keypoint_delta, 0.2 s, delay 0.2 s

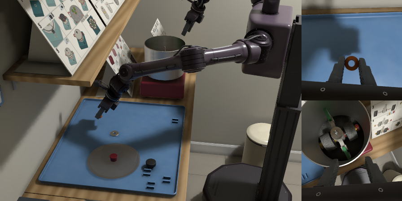R 183 671 1750, -33 93 17, 47 1 88, 52. L -232 947 1414, -51 85 14, 28 0 96, 27. Base. Camera 1008, 0 52 85, 100 -1 0

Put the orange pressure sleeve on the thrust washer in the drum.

R499500498500501501500500501 L509492504496502475510502527 B500500500
